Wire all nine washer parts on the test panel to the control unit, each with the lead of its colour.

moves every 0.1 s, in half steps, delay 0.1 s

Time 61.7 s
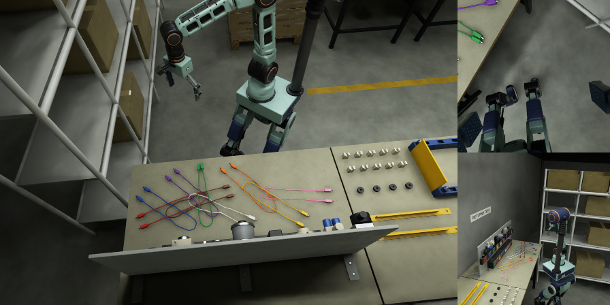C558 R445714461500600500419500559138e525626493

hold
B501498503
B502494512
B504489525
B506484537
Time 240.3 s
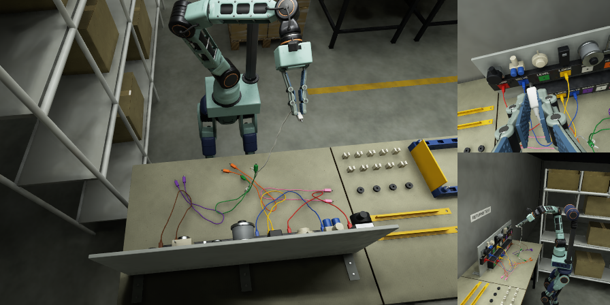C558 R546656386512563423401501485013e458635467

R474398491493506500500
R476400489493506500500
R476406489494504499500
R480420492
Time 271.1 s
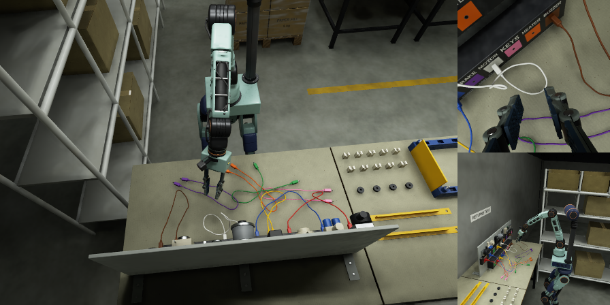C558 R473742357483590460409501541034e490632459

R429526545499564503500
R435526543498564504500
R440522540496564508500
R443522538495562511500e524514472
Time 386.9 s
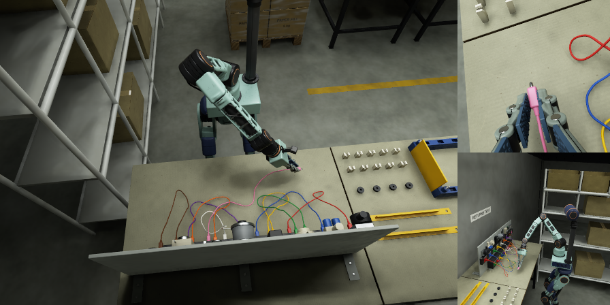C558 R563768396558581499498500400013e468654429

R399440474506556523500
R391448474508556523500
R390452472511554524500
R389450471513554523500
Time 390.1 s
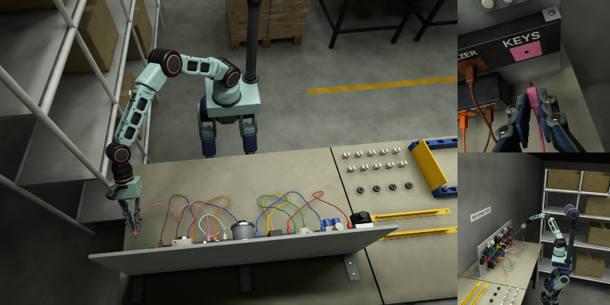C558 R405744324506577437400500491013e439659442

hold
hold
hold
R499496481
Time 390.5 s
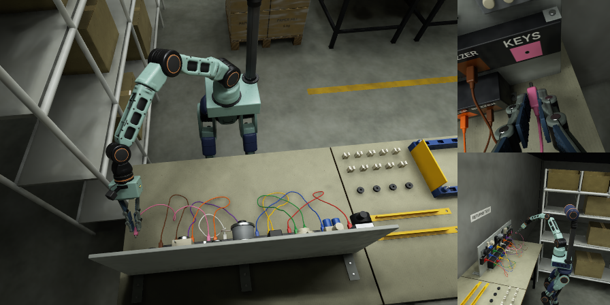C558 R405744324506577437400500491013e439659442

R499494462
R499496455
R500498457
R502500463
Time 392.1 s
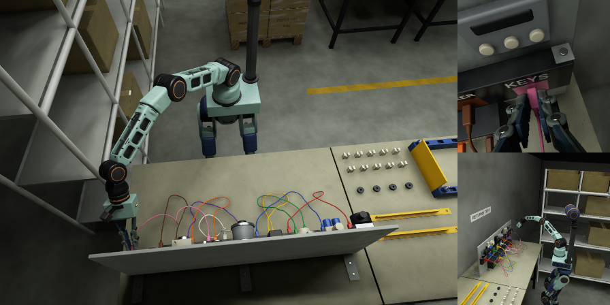C558 R406744308506579439400500491013e441675426

R502500506
hold
hold
R502500503501500497521
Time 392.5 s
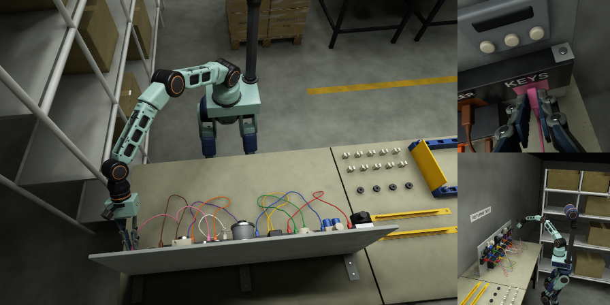C558 R406744308505577436400499491013e441671429

hold
hold
hold
hold
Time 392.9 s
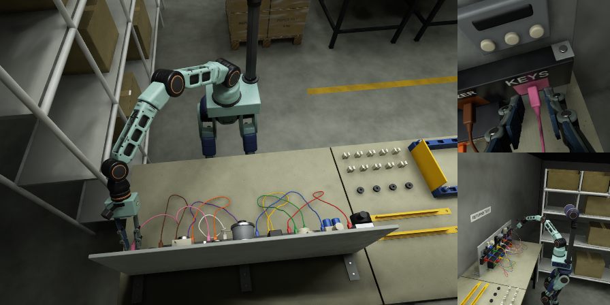C558 R406744308506577436400500491034e440671430

hold
R499498503
R497486524
R494472549
R492456578
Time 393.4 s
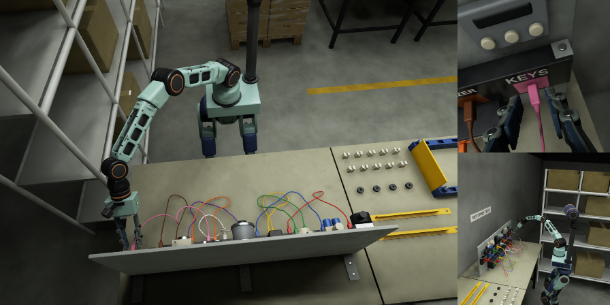C558 R406743310506577436400501491034e440669432

R491450595
R493446601
R493446601
R493456584
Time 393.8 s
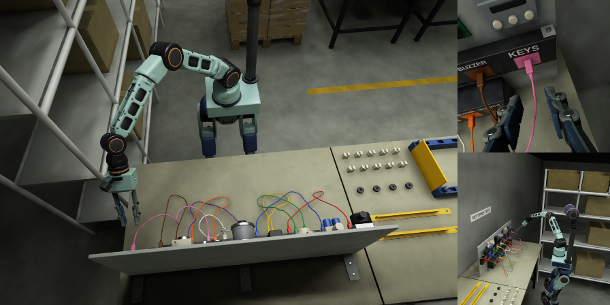C558 R404732330505576436400500492034e441653448

R495468561
R497484531
hold
R500502500
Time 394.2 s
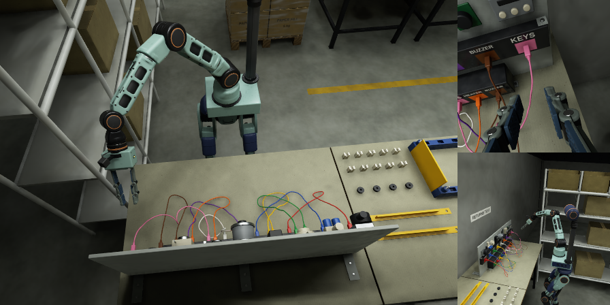C558 R403725343506577436400500492034e444645459

hold
hold
hold
hold
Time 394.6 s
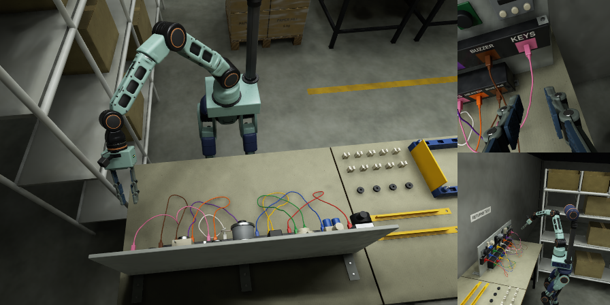C558 R403725344506577436400501491034e444645459

hold
hold
hold
hold
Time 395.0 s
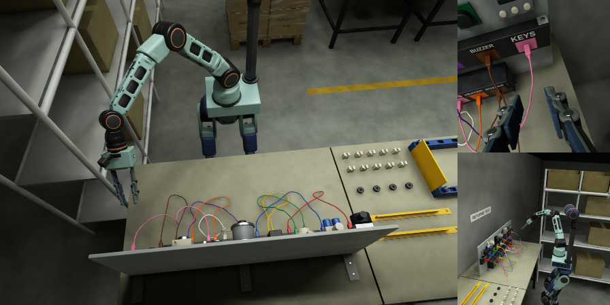C558 R403725344506577436400501491034e444645459

hold
hold
hold
hold
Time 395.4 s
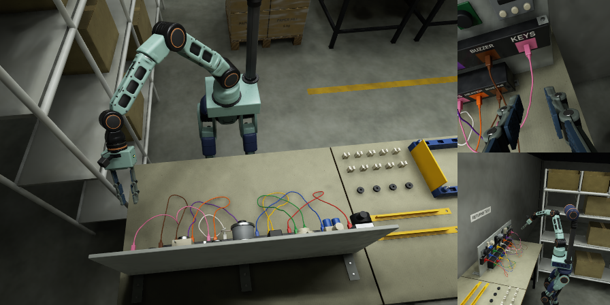C558 R403725344506577436400501491034e444645459

done
